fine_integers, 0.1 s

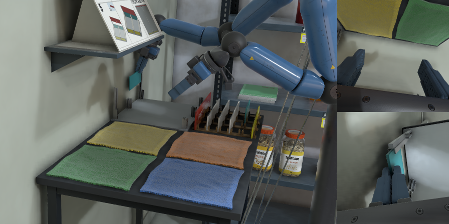R 718 -303 974, 34 0 -94, -94 -1 -34, 7. L 402 250 1048, 71 0 -70, 1 100 1, 94. Base. Camera 84 1573 1395, 24 -92 -30, -96 -27 6
71801,-30294,97426,-20449,20148,-3579,656,40228,25022,104773,84,23523,35,9400,0,0,0

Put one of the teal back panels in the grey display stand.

71882,-30507,95941,-20435,20129,-3581,624,40322,24975,104741,85,23538,38,9400,2,-22,-4
